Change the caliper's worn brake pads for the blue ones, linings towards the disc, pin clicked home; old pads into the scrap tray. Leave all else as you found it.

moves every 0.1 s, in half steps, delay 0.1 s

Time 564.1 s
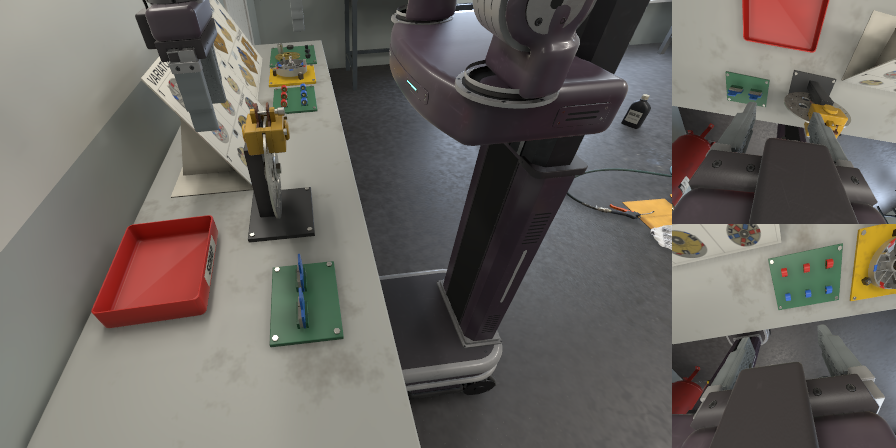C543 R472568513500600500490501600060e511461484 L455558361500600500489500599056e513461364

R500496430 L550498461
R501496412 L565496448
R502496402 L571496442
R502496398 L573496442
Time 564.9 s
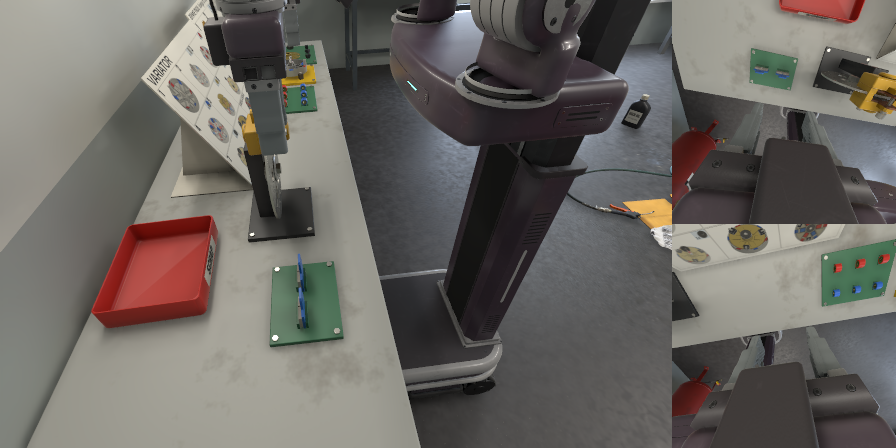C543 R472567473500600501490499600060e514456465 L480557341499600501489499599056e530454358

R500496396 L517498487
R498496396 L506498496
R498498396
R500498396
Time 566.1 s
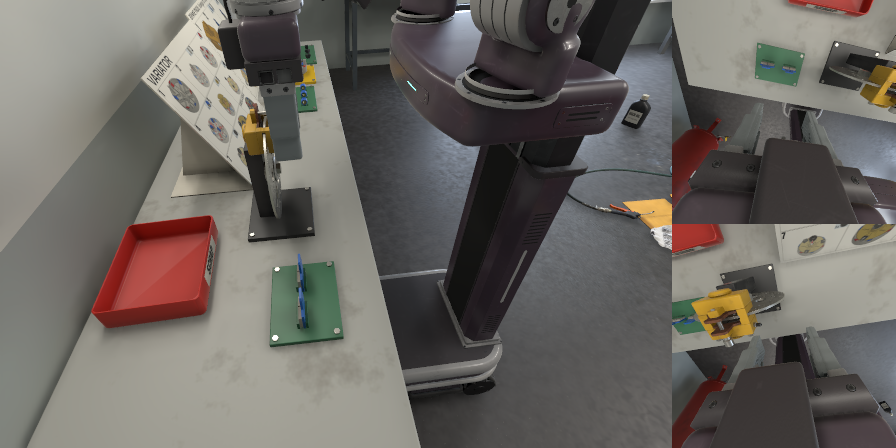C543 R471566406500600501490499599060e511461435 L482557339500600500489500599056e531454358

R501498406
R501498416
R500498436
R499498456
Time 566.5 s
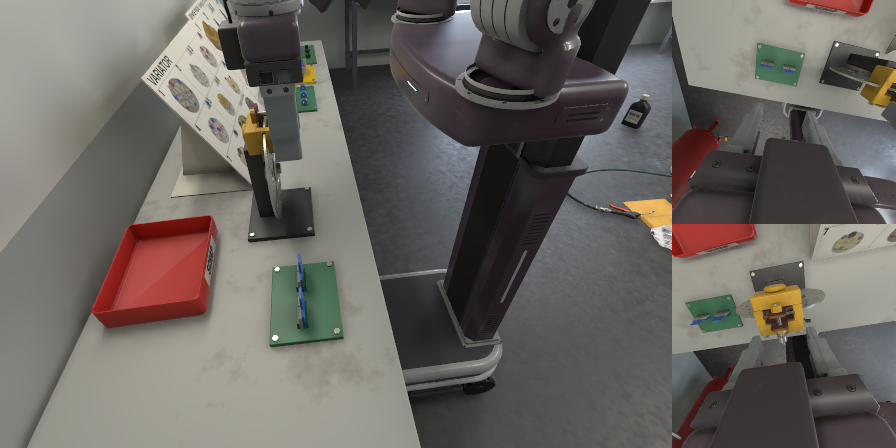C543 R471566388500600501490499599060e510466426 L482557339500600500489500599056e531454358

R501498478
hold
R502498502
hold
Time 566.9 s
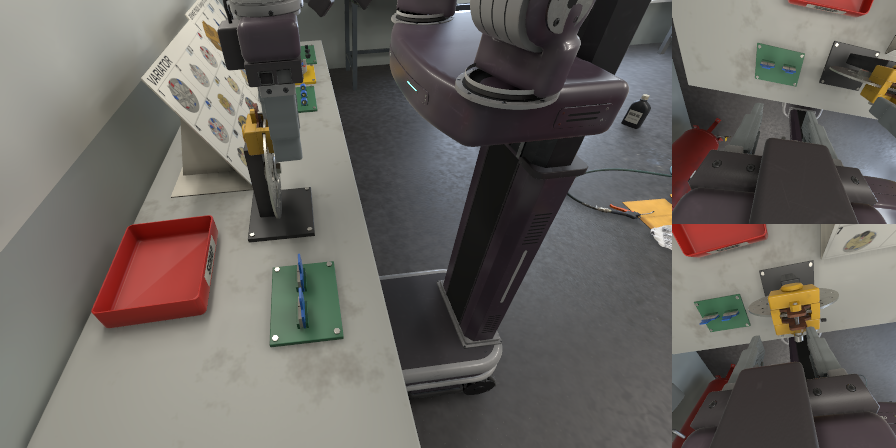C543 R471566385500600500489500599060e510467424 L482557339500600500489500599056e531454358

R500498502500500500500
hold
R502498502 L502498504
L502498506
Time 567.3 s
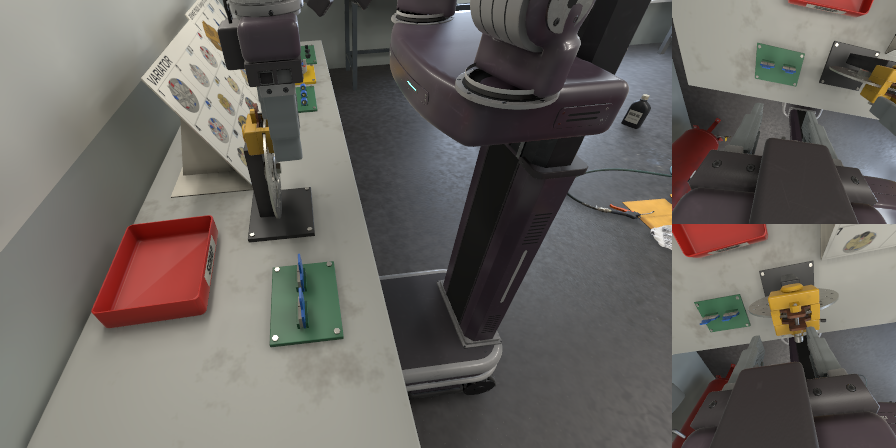C543 R471566385500600500489500599060e509467424 L482557339500600500489500599056e531454358

hold
hold
hold
R511514515500502500474
R519528525
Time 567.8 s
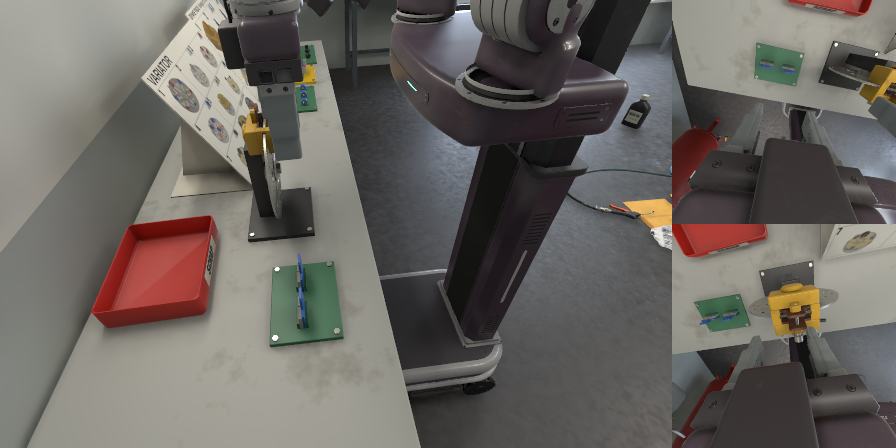C543 R471566385500600500490500599060e510467424 L482557340500600500489500599056e531454358

R518532527
R523540517498502498500
R512520507
hold
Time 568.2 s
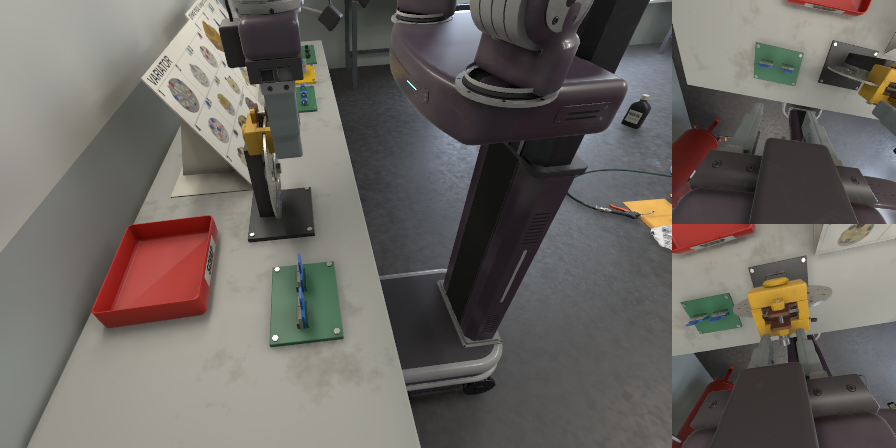C543 R475573390500600500491500600034e510467425 L482557340500600500489500599056e531454358

hold
hold
hold
hold
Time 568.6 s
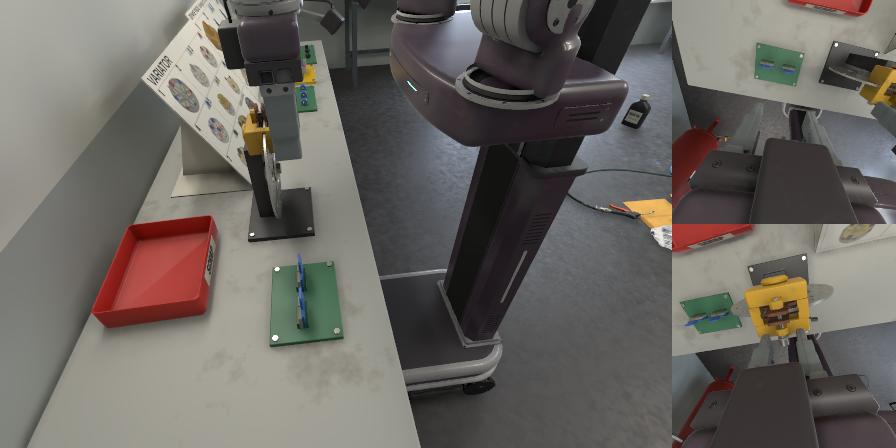C543 R475573390500600500491500600034e510467425 L482557340500600500489500599056e531454358

R504498502
hold
hold
R502498504
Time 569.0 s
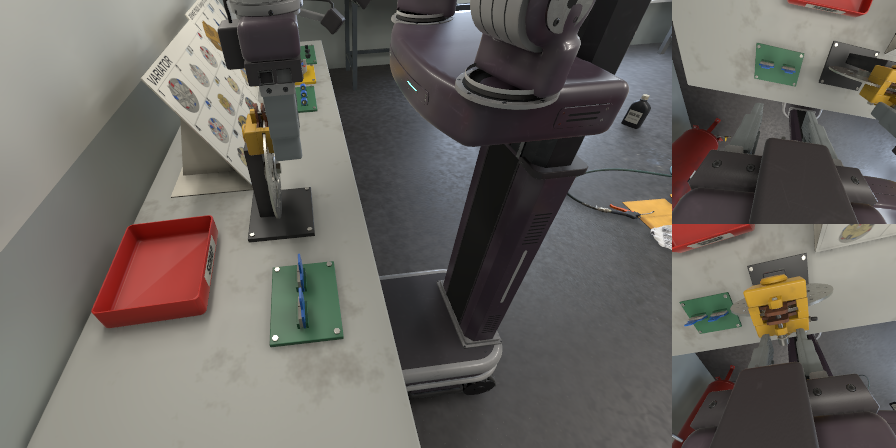C543 R475573390500600500491500600034e510467425 L482557340500600500489500599056e531454358

hold
R502498502500500500466
hold
hold
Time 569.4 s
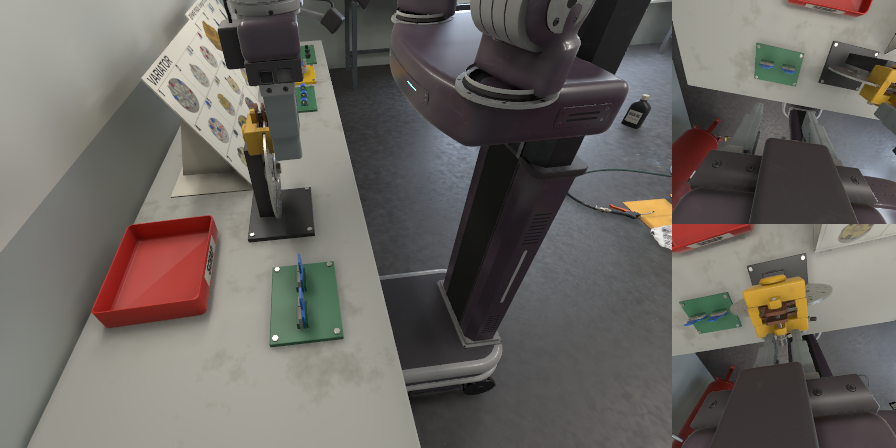C543 R475573390500600500491500600013e510467425 L482557340500600500489500599056e531454358

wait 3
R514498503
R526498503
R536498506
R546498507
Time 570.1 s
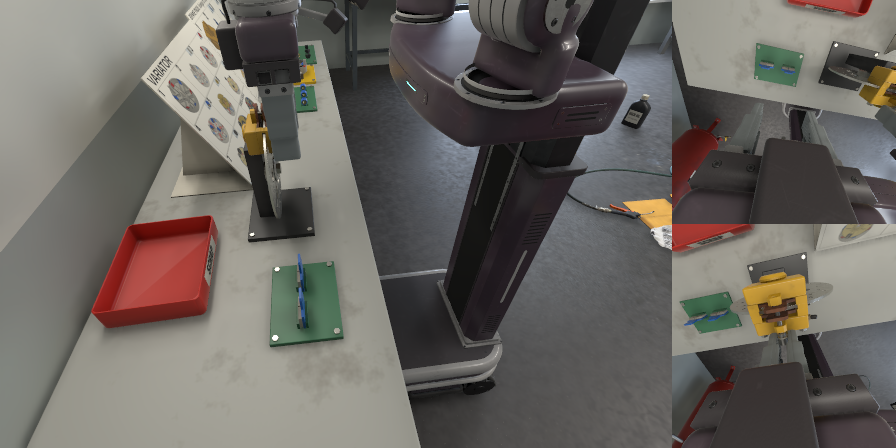C543 R476573390499600500492500600013e511466426 L482557340500600500489500599056e531454358

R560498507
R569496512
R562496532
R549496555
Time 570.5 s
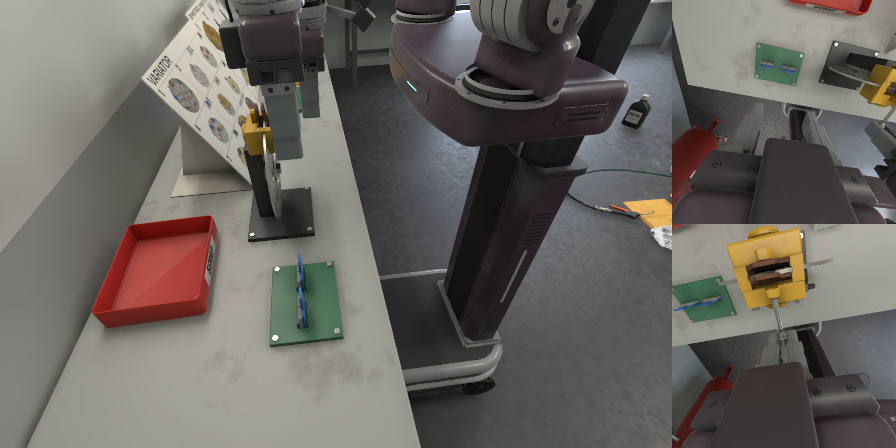C543 R489572392499600500491500600013e519462429 L483557340500600500489500599056e532454358

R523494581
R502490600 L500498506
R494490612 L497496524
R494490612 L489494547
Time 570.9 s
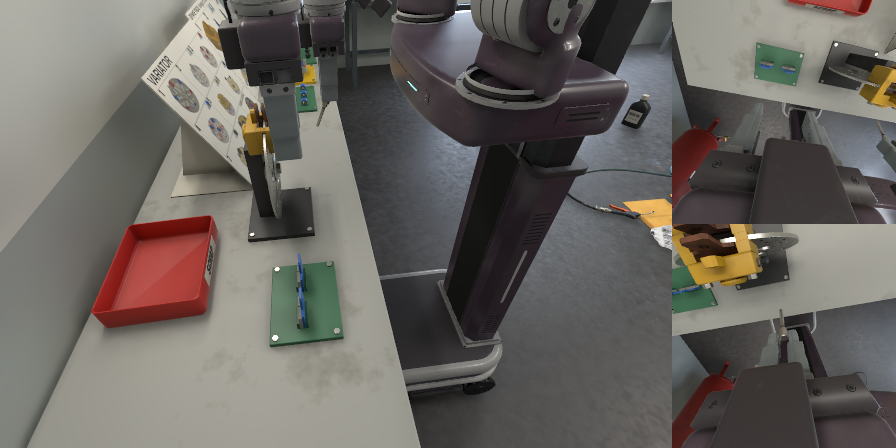C543 R493571407500600499491501600006e521458437 L482557340500600500489500599056e531454358

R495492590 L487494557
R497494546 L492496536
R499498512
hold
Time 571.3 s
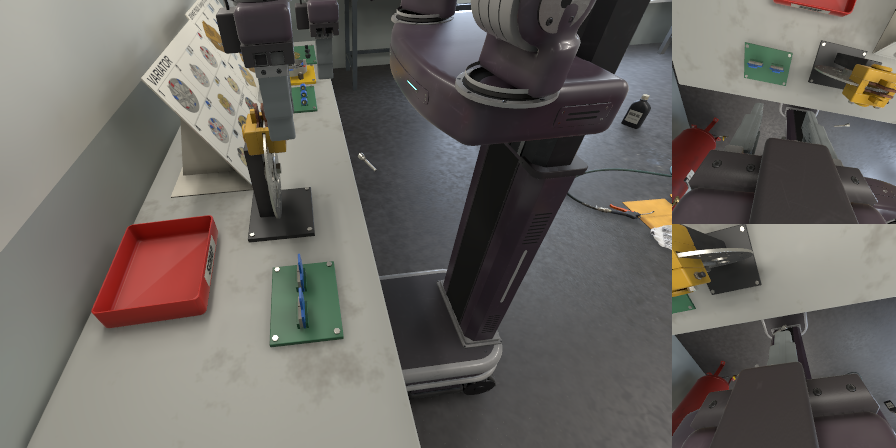C543 R492570425500600498491502600000e524455447 L480556349500600499489501599056e531454361

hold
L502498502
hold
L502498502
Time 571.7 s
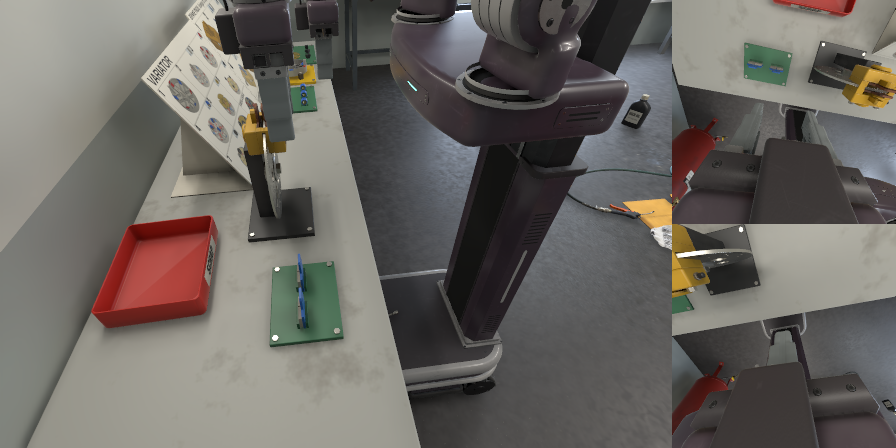C543 R491570425500600500491500600000e523455447 L480556349500600500489500599056e531454361

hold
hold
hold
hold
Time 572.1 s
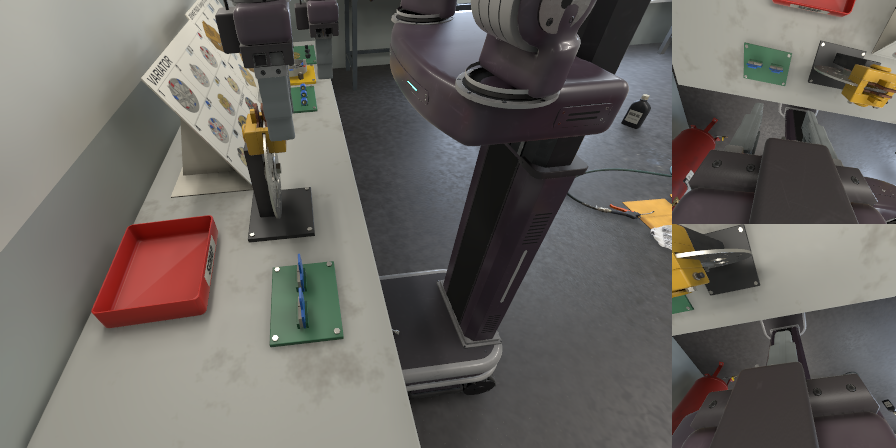C543 R491570425500600500491500600000e523455447 L480556349500600500489500599056e531454361

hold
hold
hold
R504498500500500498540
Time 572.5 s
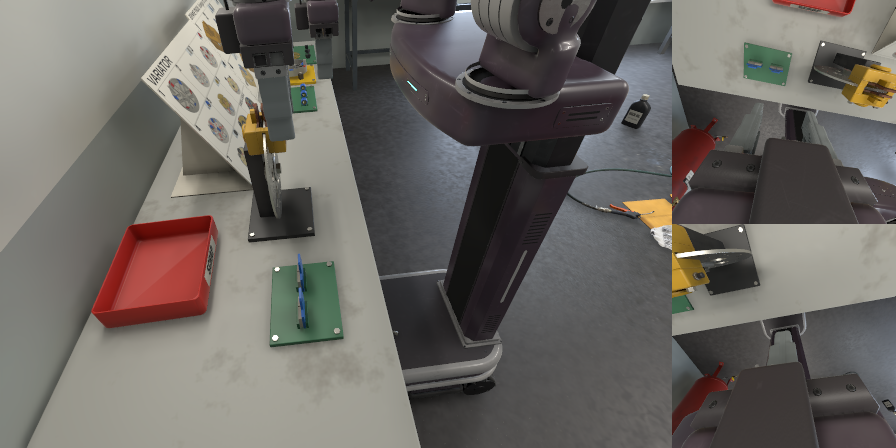C543 R491570425500600500491500600000e523455447 L480556349500600500489500599056e531454361

R514498503500500492540
R524498503501500484540
R534498506501500474540
R542498508502500468540
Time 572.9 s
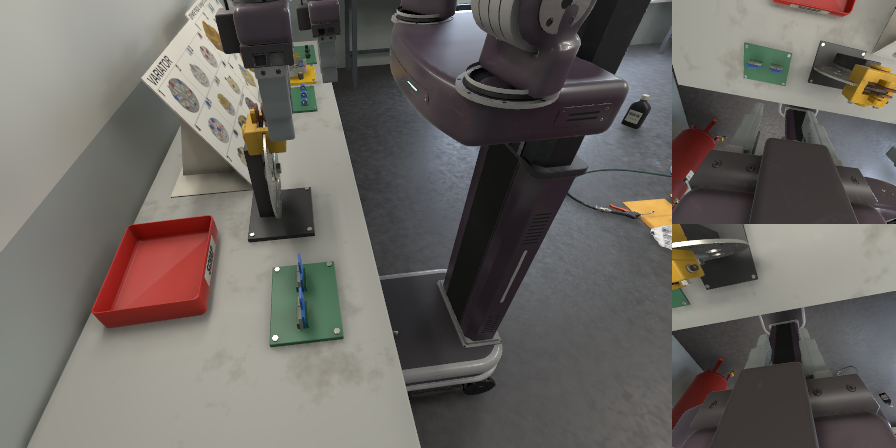C543 R495570425509600501491500600055e522455446 L480556349500600500489500599056e531454361

R548498509504500464525
R548496507504500464500
R546494505502500466500
R544494506502500468500
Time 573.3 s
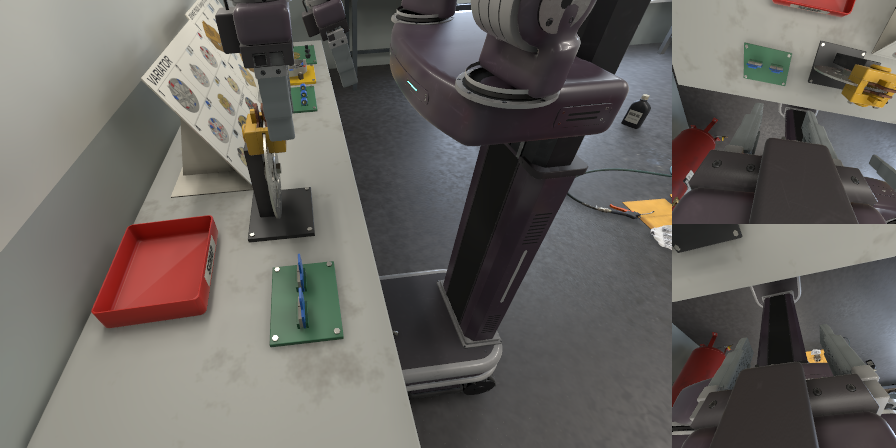C543 R505569427534594503491500600094e517457444 L479556349500600500489500599056e531454361

R534496506501500474500
R524496503501500480500
R514498503
hold
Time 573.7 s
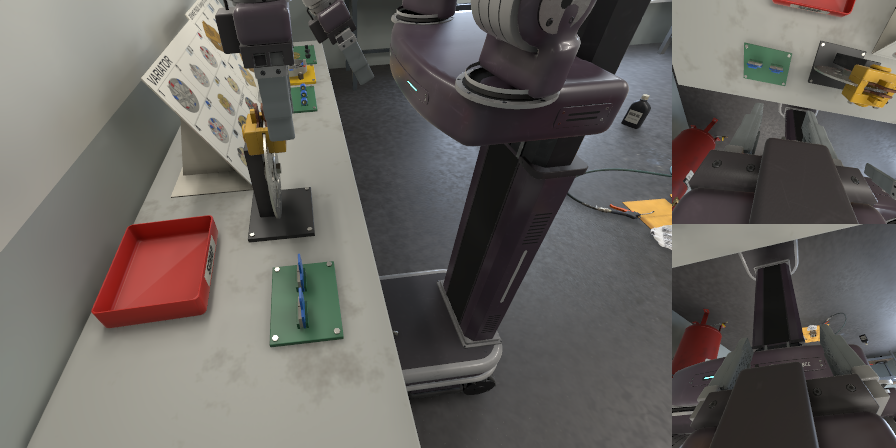C543 R511568427549587504491501600094e513459443 L480556349500600500489500599056e531454361

hold
hold
hold
hold
R502500500
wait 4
B499500500
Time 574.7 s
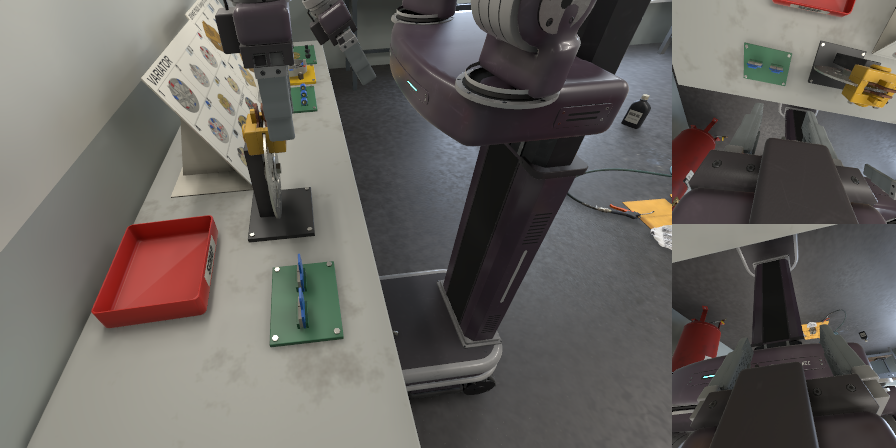C543 R511569427550587504491501600094e513459443 L480556349500600500489500599056e531454361

B498500500
B497500500
B496500500
B494500500
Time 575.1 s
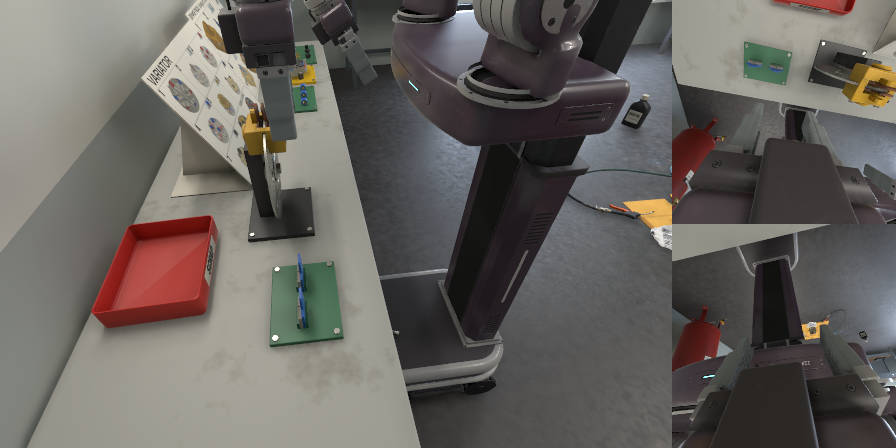C543 R512569427550587504491501600094e514459443 L480556349500600500489500599056e532454361

B493500500
B493500500
B492500500
B491500500
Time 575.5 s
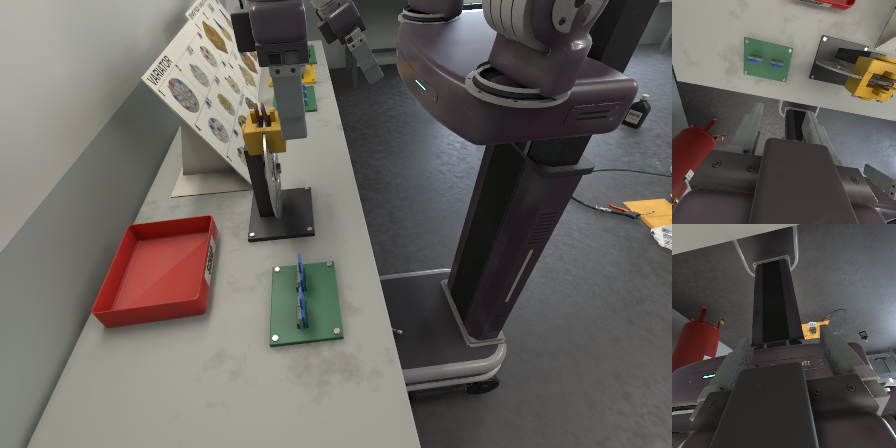C543 R515569428549587504491501600094e516459443 L483556349500600500489500599056e535454362

B490500500
B489500500
B488500500
B487500500
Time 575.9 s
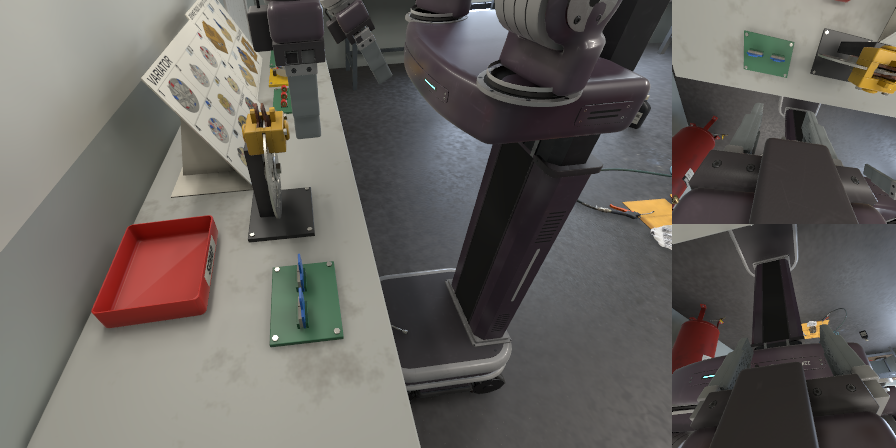C543 R519569428550587504491501600094e521459443 L488556350500600500489500599056e539454362

B486500500
B486500500
B486500500
B485500500
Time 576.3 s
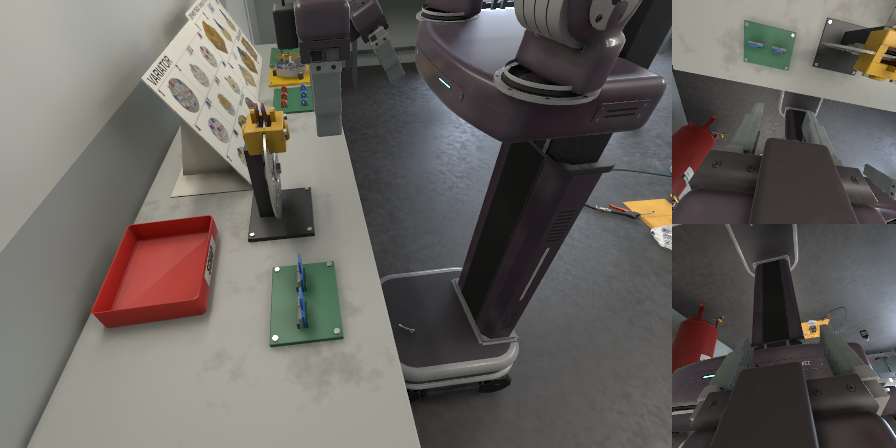C543 R526569429550587504491501600094e528459444 L495556350500600500489500599056e546454363

B484500500
B484500500
B483500500
B483500500
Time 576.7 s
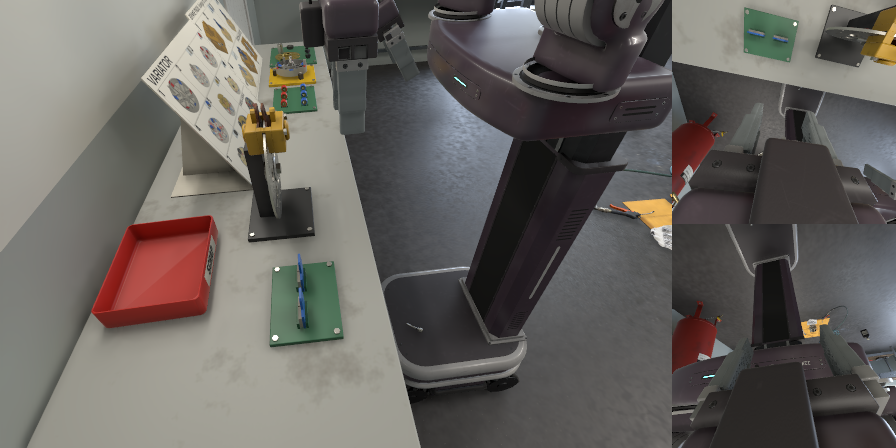C543 R533569430550587504491501600094e535459445 L502556351500600500489500599056e553454364

B483500500
B483500500
B483500500
B483500500
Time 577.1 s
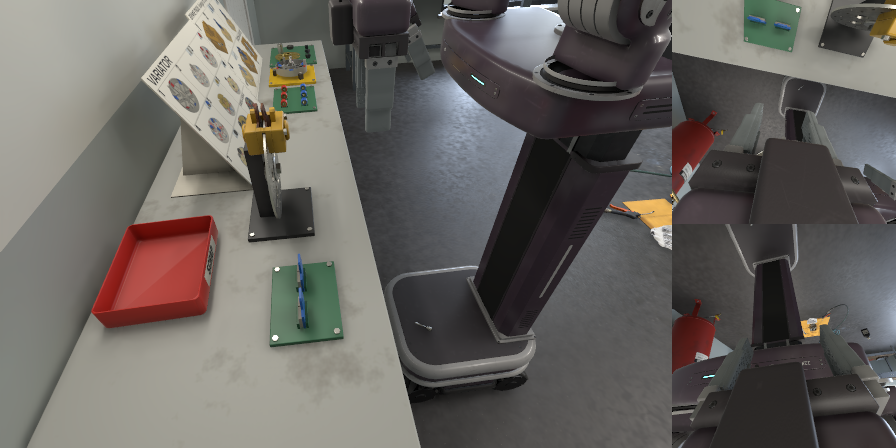C543 R541569430550587504491501600094e542459446 L509556352500600500489500599056e561454364

B483500500
B483500500
B483500500
B483500500
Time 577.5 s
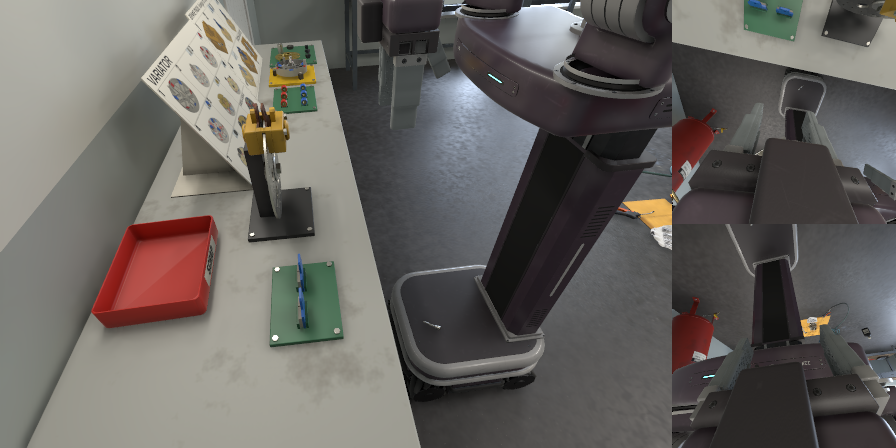C543 R547569431550587504491501600094e548459446 L516556353500600500489500599056e566454365

B484500500
B485500500
B485500500
B485500500
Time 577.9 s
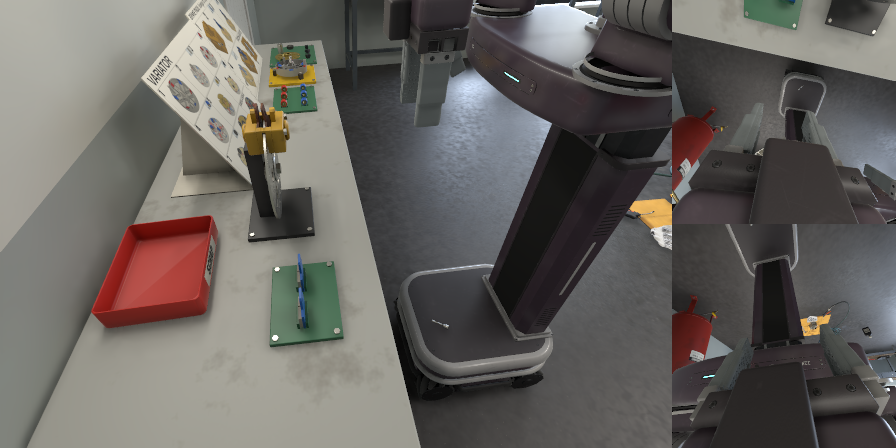C543 R554569432549587504491501600094e555459447 L522556353500600500489500599056e573454366

B486500500
B487500500
B487500500
B488500500
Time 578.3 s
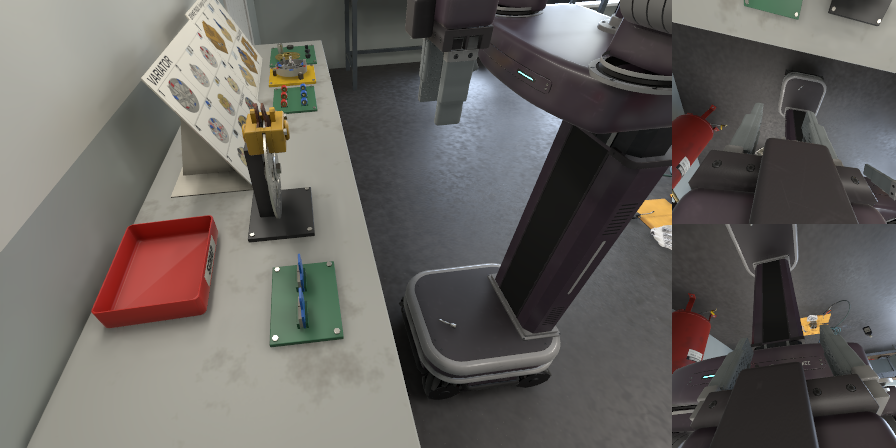C543 R561569433550587504491501600094e563459448 L529556354500600500489500599056e581454367

B489500500
B489500500
B490500500
B492500500
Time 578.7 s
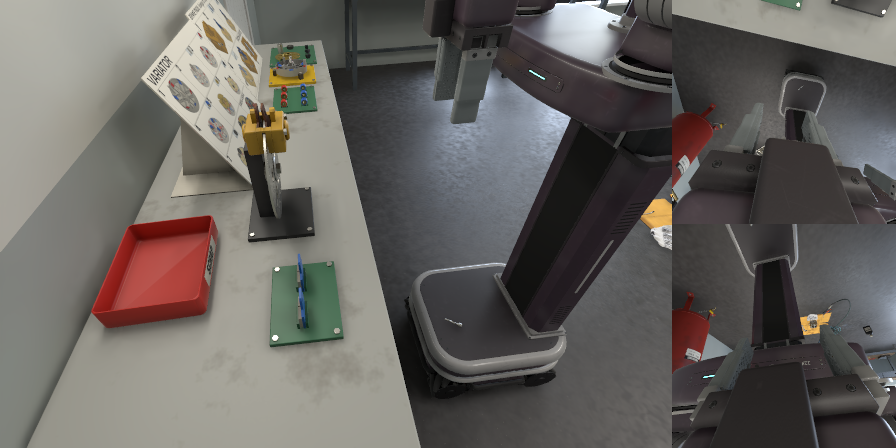C543 R565569433550587504491501600094e567459448 L534556355500600500489500599056e585454367

B493500500
B493500500
B494500500
B496500500
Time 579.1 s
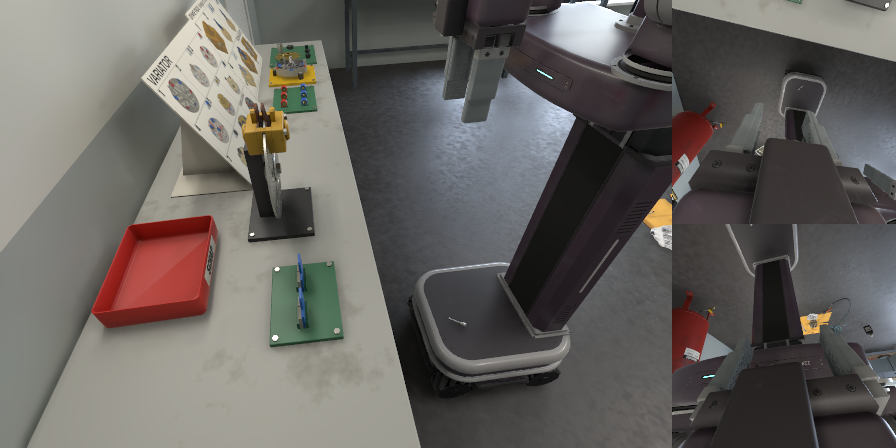C543 R568569433550587504491501600094e570459449 L536556355500600500489500599056e588454367

B497500500
hold
B499500500
hold
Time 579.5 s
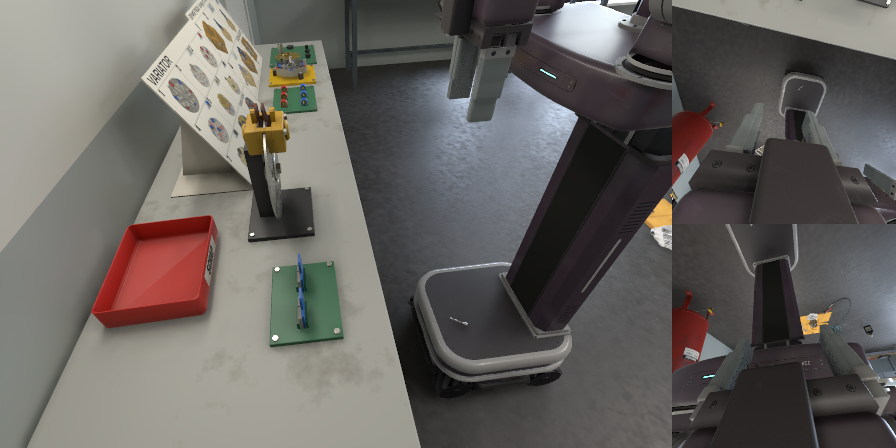C543 R569569434550587504491501600094e571459449 L538556355500600500489500599056e589454367

hold
R502502500500500500460
R500522496500502502460
R498546492500506502460
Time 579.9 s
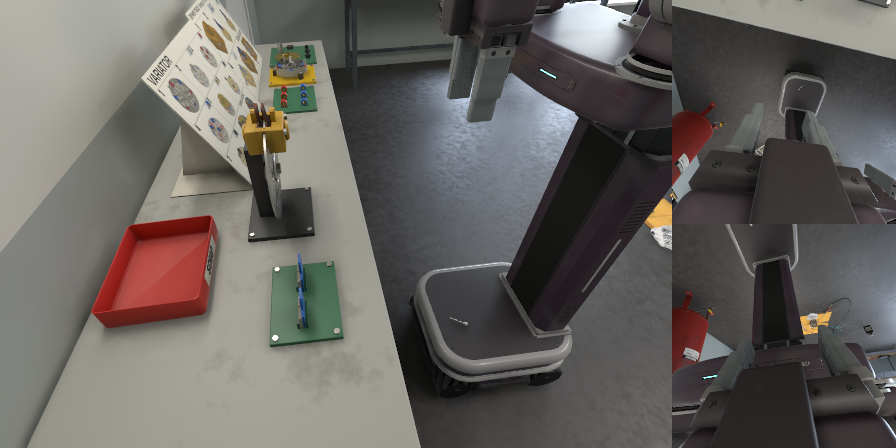C543 R569571433549587504492500600058e570461448 L538556355500600500489500599056e589454367

R497570486500510504486
R495590482500512506500
R495602482500514508500
R495604482500514508500
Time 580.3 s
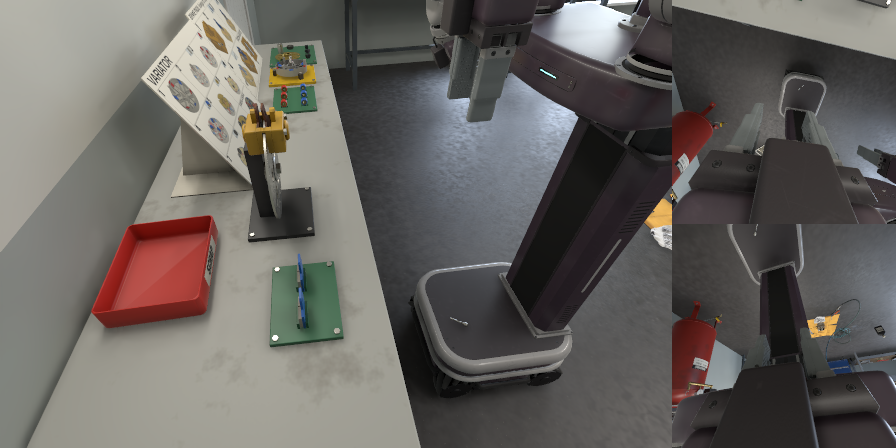C543 R568586430548588501499500600044e561468442 L538556355500600500489500599056e589454367

R493604480498514508500
R493606480498514508500
R493606482500514508500
R495604480500516508500
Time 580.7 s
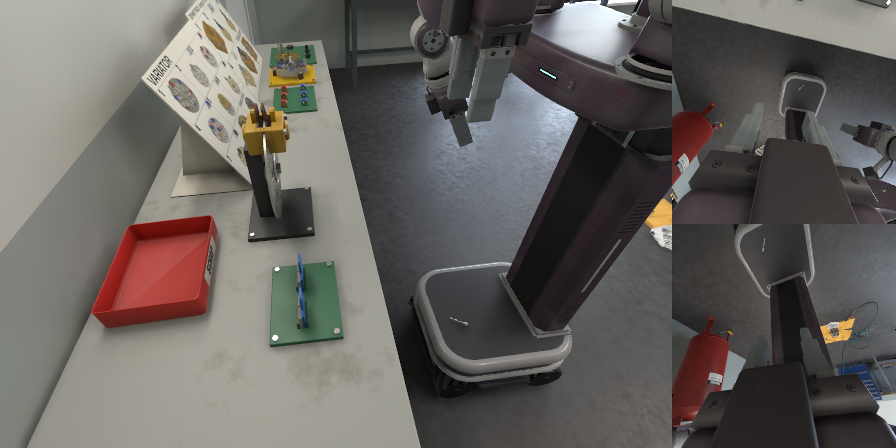C543 R566610425544590496509500600044e550487434 L538556355500600500489500599056e589454367

R503604476500518508500
R514600473500518508500
R530594468498522506500
R548584463498526502500
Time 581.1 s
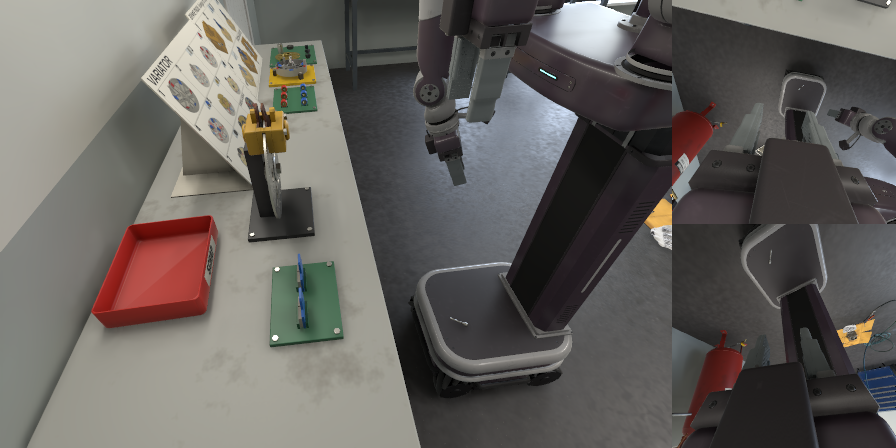C543 R569635419539591491524499597044e549513425 L537556355500600500489500599056e589454367

R568566460498528500500
R581548457496530498500
R585534457494530496500
R580524462494526496500
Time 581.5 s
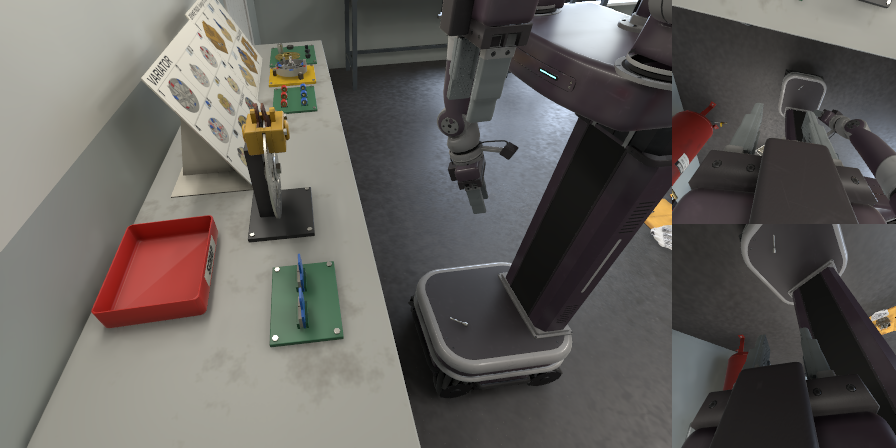C543 R586647410539591483544499590044e563526419 L538556355500600500489500599056e589454367

R562516471494520496500
R543508480494514498500
R523502489496508498500
hold
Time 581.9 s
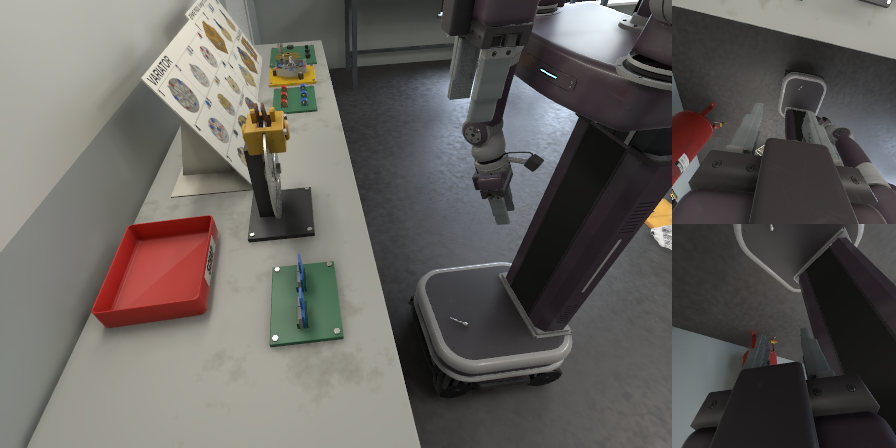C543 R595650405538589477553500585044e573529418 L538556355500600500489500599056e589454367

hold
hold
R502500500 L502500502
R502506502 L502504502
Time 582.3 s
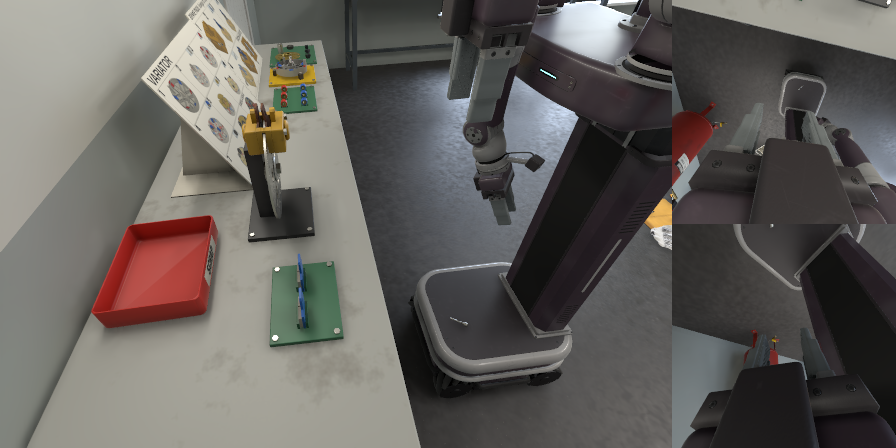C543 R595650405539589476553500585044e572529418 L538556355500600500489500599056e589454367

R502512502e500514498 L502510502e500514500
R500518500e500518498 L502518502e502522500
R500524500e500524500 L502524502e502528500
R500530502e500530500 L500528502e502532500
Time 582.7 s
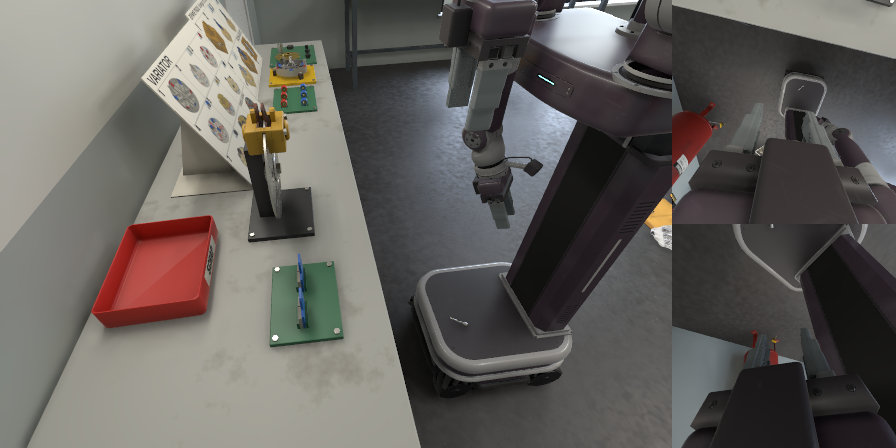C543 R595654405538589476553500585044e572534418 L538560355500600500489500599056e589458367

R502536502e500538500 L500536502e500538500
R502542502e500542500 L502542502e498540500
R502548502e500548500 L502546502e496542500
R500550500e500550500 L502550502e494544500
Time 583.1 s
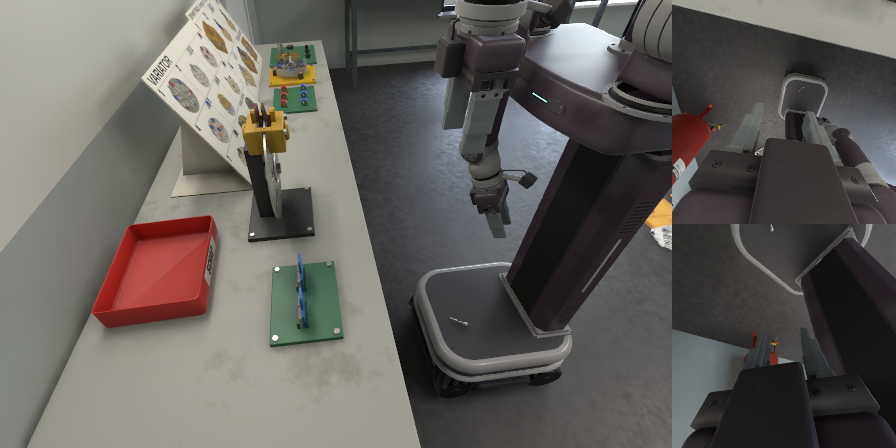C543 R596664405539589476553500585044e572543418 L538570355500600500489500599056e588467367

R500542500e500544500 L502542502e498542500
R500540502e500540500 L502538502e500540500
R502540502e500540500 L500538502e500540500
R502540500e502540500 L500540502e500542500
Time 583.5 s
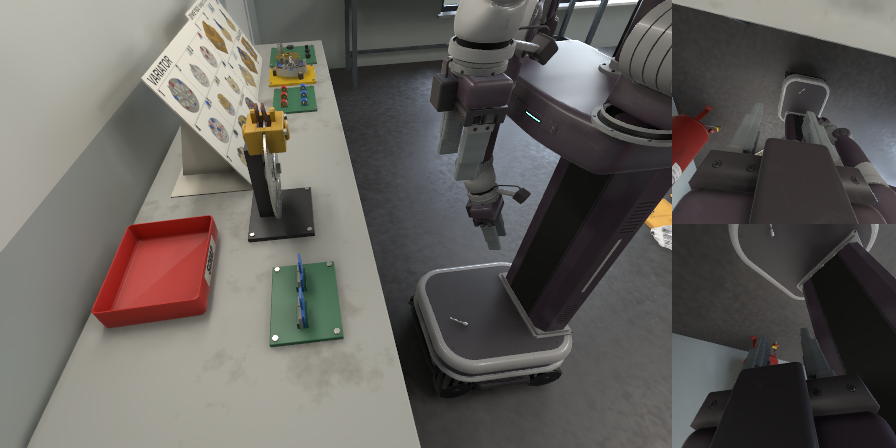C543 R595673405539589476553500585044e572553418 L538579355500600500489500599056e588476367

R500540500e500540500 L502540502e502542500
R500540502e500542500 L502540502e502542500
R502538502e500538500 L502538502e502542500
R502540502e500540500 L502538502e500542500
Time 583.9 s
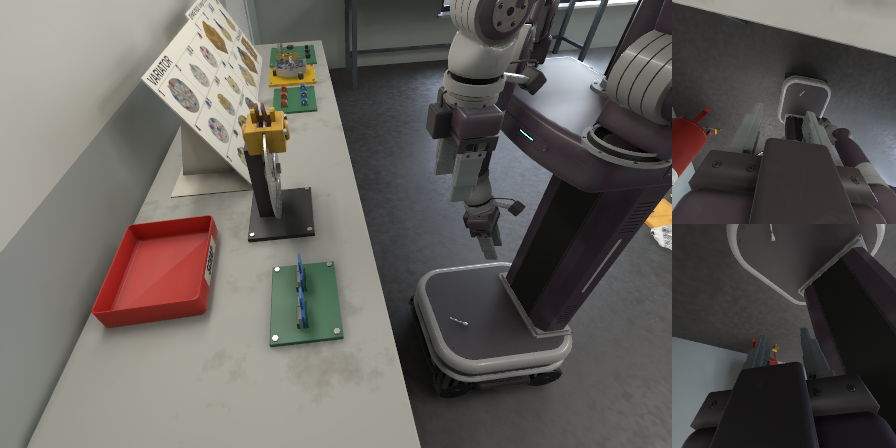C543 R595681405539589476553500585044e572560418 L538587355500600500489500599056e588483367

R500540500e500540500 L502538502e500540500
R500538500e500538500 L500538500e500540500
R500540502e500540500 L500540500e500542500
R500540502e500542500 L502540502e500542500
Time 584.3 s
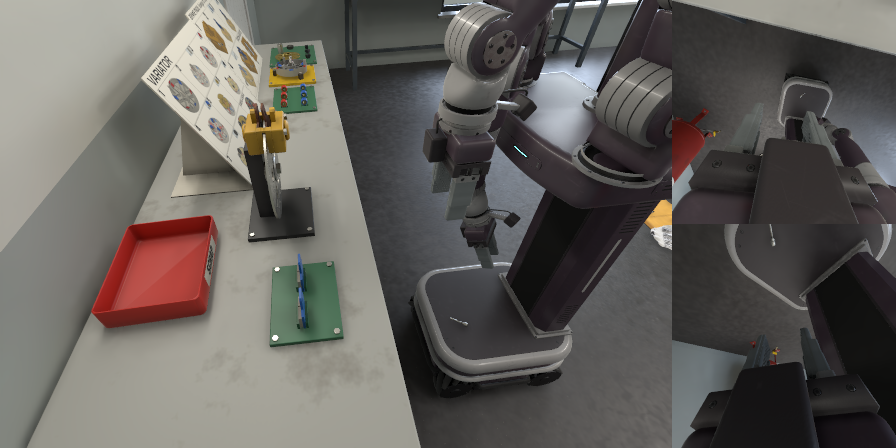C543 R595691405539589476553500585044e572571418 L538597355500600500489500599056e588494367

R502540500e500540500 L502538502e502540500
R502542500e502542500 L502540502e500542500
R500540502e500542500 L500540502e500542500
R500538502e500540500 L500540502e500542500
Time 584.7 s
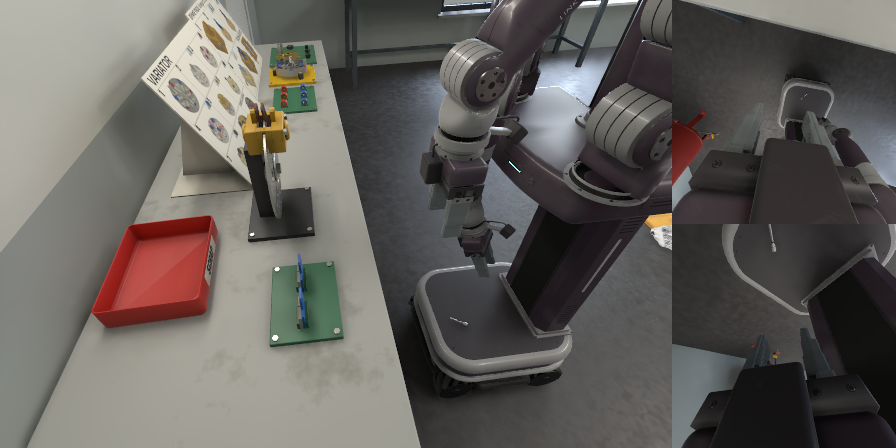C543 R595700405539589476553500585044e572580418 L538607355500600500489500599056e588503367

R500542500e500542500 L502540502e500542500
R502542500e500544500 L502540502e500542500
R502540502e500540500 L502538502e502542500
R500540502e500542500 L502540502e500542500
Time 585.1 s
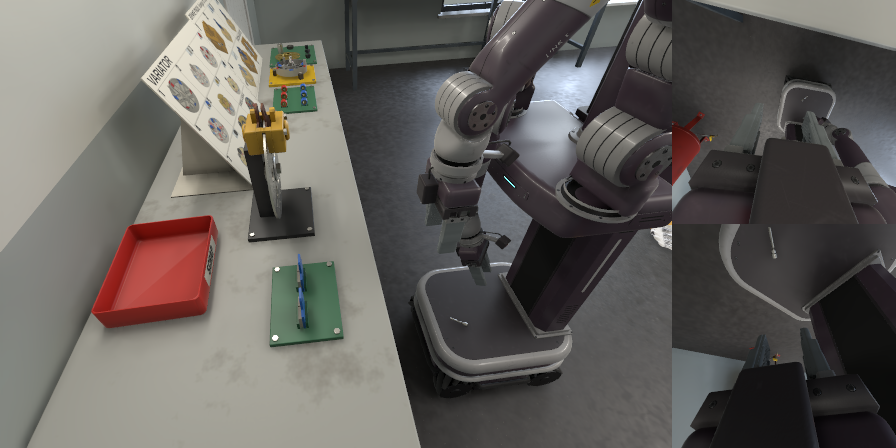C543 R596709405539589476553500585044e572589418 L538616355500600500489500599056e588512367

R500540500e500540500 L502540502e500542500
R500542500e500542500 L500540502e498542500
R502540502e500540500 L500538500e500540500
R500540502e500540500 L502540500e500540500
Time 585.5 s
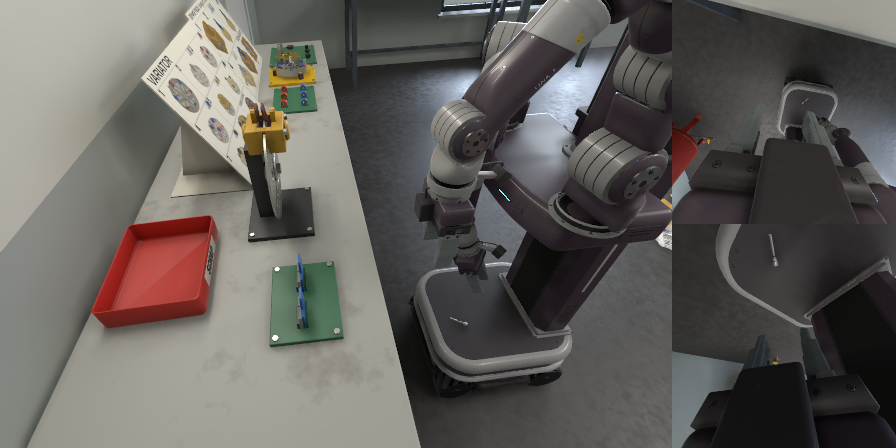C543 R595719405539589476553500585044e572598418 L538625355500600500489500599056e588521367

R500536500e500538500 L502538502e502540500
R500540500e500542500 L500540502e500542500
R502542500e502542500 L500540502e500542500
R502540500e500540500 L502538502e502540500
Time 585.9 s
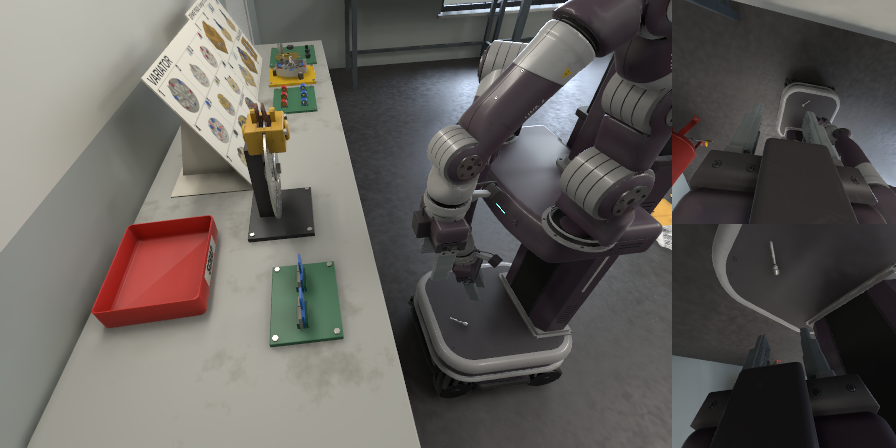C543 R595728405539589476553500585044e572607418 L538634355500600500489500599056e588530367

R500538500e500540500 L502538502e500540500
R500540502e500540500 L502540500e498540500
R500540502e500540500 L500538500e500540500
R500540500e500540500 L500538502e500540500
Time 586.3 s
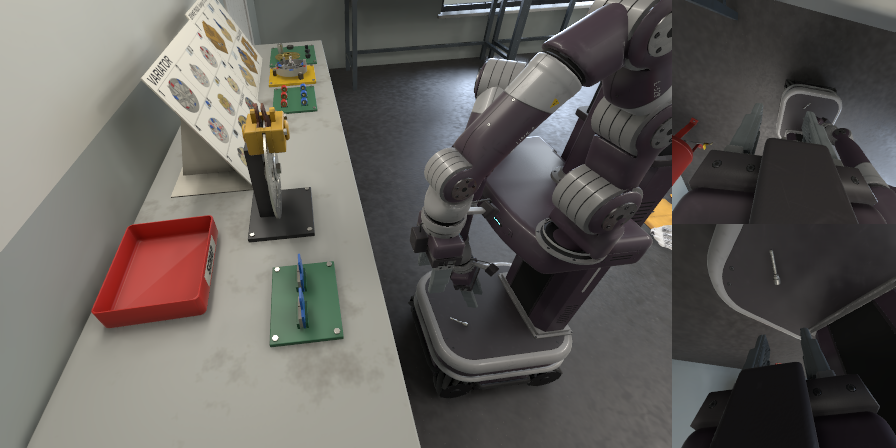C543 R595736405539589476553500585044e572616418 L538643355500600500489500599056e588539367

R500536500e500538500 L502536502e502540500
R502538502e500538500 L502538502e500540500
R502538502e500538500 L502536502e500540500
R500534500e500534500 L500532502e504538500
